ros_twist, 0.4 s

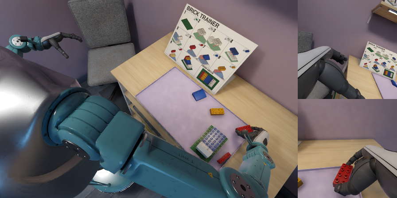R 373 -674 42, 49 36 -80, 59 -81 0, 37, tips 15 11 124, 15 83 125, 6 44 69. L 386 232 220, 5 -91 -41, -100 -2 -8, 96, tips 15 12 123, 21 -106 124, 4 -106 125. Base. Camera 22 -382 748, 41 24 -88, 41 -91 -5

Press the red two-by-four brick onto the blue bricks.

right_twist: {linear: {x: -0.027, y: 0.045, z: 0.082}, angular: {x: 0.01, y: 0.01, z: -0.56}}
right_gripper: {position: 0.022}
right_thumb: {thumb_x: 0.001, thumb_y: -0.004, thumb_z: 0.002}
right_index: {index_x: 0.000, index_y: 0.000, index_z: 0.000}
right_middle: {middle_x: 0.000, middle_y: 0.000, middle_z: -0.009}
left_twist: {linear: {x: 0.000, y: 0.000, z: 0.000}, angular: {x: 0.00, y: 0.00, z: 0.00}}
left_gripper: {position: 0.096}
left_thumb: {thumb_x: 0.000, thumb_y: 0.000, thumb_z: 0.000}
left_index: {index_x: 0.000, index_y: 0.000, index_z: 0.000}
left_middle: {middle_x: 0.000, middle_y: 0.000, middle_z: 0.000}
cmd_vel: {linear: {x: 0.000, y: 0.000}, angular: {z: 0.000}}
